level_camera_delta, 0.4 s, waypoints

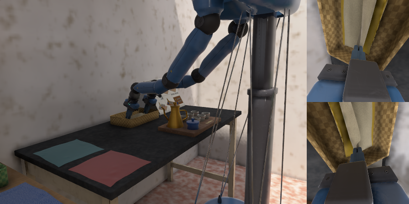R -69 402 1762, -33 92 23, -73 -40 55, 2. L -186 401 1606, -32 92 24, 73 40 -55, 2. Base. Camera 1255, -1 18 98, 100 3 0

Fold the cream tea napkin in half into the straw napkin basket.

R515516489497500495498 L514516488497500496498 B500500500
